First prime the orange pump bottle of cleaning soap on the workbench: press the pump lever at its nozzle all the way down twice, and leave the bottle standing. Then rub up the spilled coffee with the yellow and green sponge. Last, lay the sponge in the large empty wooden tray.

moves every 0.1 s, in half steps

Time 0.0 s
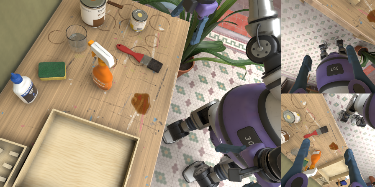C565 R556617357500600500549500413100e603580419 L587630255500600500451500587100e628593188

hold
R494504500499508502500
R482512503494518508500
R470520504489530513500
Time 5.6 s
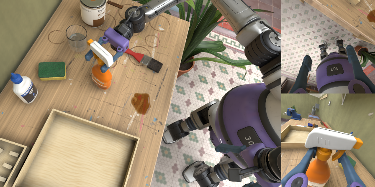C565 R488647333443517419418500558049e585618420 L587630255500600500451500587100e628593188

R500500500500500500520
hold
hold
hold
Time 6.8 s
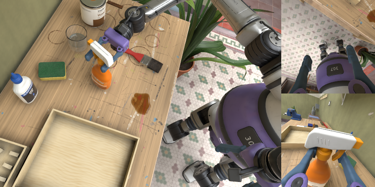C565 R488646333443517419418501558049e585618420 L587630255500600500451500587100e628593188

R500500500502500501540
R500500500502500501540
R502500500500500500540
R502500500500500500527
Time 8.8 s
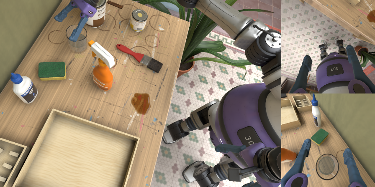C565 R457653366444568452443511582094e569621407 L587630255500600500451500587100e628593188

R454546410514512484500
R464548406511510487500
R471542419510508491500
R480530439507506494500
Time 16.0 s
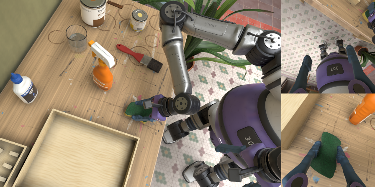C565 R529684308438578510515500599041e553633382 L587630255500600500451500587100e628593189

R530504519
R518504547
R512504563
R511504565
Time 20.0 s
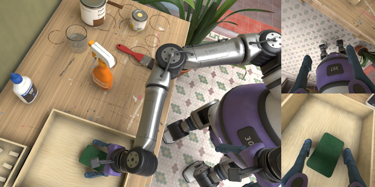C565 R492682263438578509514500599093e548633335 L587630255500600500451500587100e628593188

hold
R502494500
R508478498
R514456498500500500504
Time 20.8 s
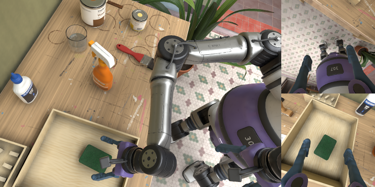C565 R499661262437577509514500599097e546625336 L587630255500600500451500587100e628593188

R524434496
R516454498
R508478498
hold
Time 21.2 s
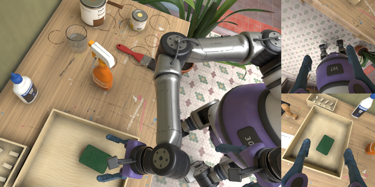C565 R503652261438578509515500599097e546620335 L587630255500600500451500587100e628593189

hold
hold
hold
hold
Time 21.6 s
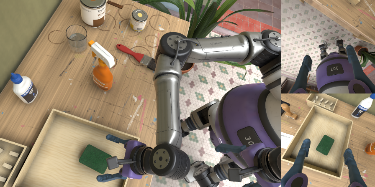C565 R503652261438578509515500599097e546620335 L587630255500600500451500587100e628593189

hold
hold
hold
hold
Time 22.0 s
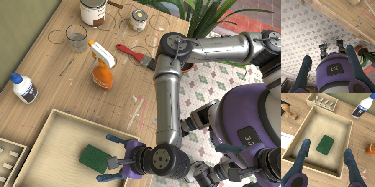C565 R503652261438578509515500599097e546620335 L587630255500600500451500587100e628593189

hold
hold
hold
hold
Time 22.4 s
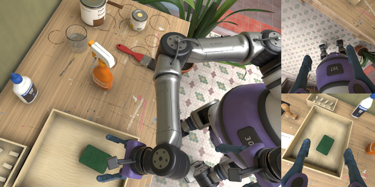C565 R503652261438578509515500599097e546620335 L587630255500600500451500587100e628593189

hold
hold
hold
hold
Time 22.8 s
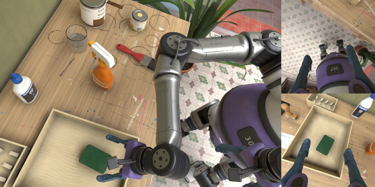C565 R503652261438578509515500599097e546620335 L587630255500600500451500587100e628593189

done
